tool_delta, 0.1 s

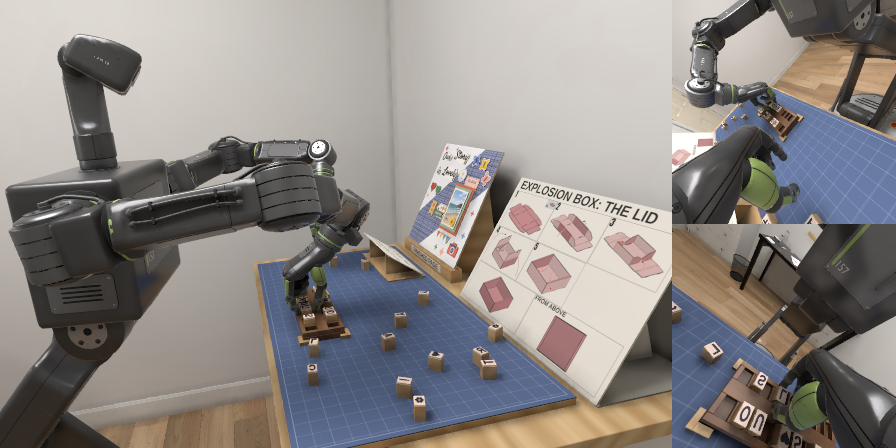R -89 405 873, -2 100 1, -98 -2 -20, 9, tips 15 29 124, 15 63 125, 7 44 69, -10 41 62, -21 40 56. L -71 331 1165, 0 100 -1, 10 1 100, 22, tips 15 -21 124, 15 -73 126, 7 -44 74, -10 -41 66, -21 -39 59. Base. Camera 456, -2 26 97, 100 7 0

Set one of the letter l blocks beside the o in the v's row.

R500500500500500500491t501503499i501496499m500500499r500500499l500500499 L500500500500500500501t500501500i500499500m500500500r500500500l500500500
